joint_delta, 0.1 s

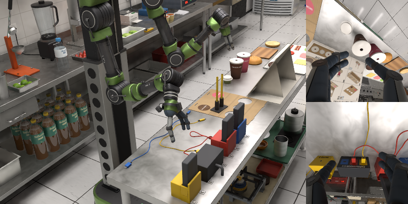R joints 0 6 114 -43 -95 -101, 551 -299 128, 32 -5 -95, -7 99 -8, 104, tips 0 -61 146, 12 59 147, -12 60 147. L joints 35 11 125 -45 -107 -114, 402 546 222, 22 22 -95, -52 85 8, 40, tips 0 29 145, 12 -28 146, -12 -28 147. Torso joints 705. Base. Camera 1245 -1390 965, -53 71 -47, 82 57 -7

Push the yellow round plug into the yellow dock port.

R448477518499508495480t500511500i500488500m500489500 L500500500500500500501t500500500i500501500m500500500 B500500500
